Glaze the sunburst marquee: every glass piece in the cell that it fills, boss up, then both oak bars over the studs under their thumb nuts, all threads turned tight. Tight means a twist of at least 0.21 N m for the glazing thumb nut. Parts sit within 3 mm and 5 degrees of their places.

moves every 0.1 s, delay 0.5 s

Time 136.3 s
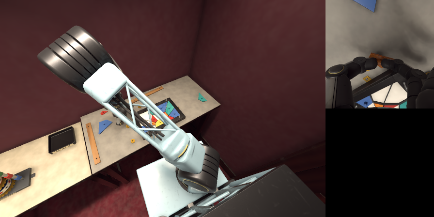C552 R430702385500600502506498600007t500483657i530626656m500513660r470627655e457538322 E476552

R550497506500474500500
R548500505500476500500
R545504506500478499500
R542509505499479499500
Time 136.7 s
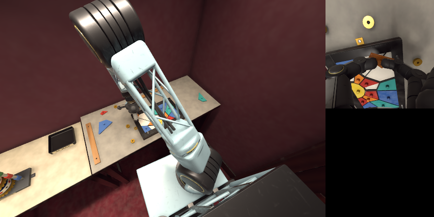C552 R455695388499600501462498593007t500483657i530626656m500513660r470627655e477527330 E476552

R536513505500482499500e519504520
R527519503500488499500e510509521
R514518501500493500500e504510519
R505510501500497500500
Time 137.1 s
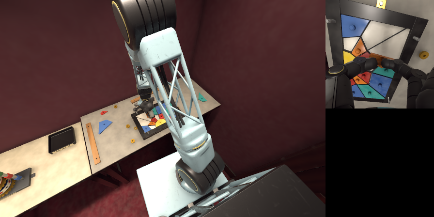C552 R476695390498600502431498572007t500483657i530626656m500513660r470627655e493523338 E476552

R502502500
hold
hold
R500502500
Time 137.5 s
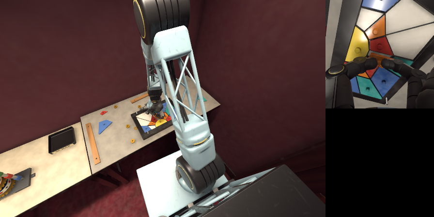C552 R488702392498600501417498556007t500483657i530626656m500513660r470627655e500526347 E476552

R501504499500499500500
R501506499
R501506500
R500505500
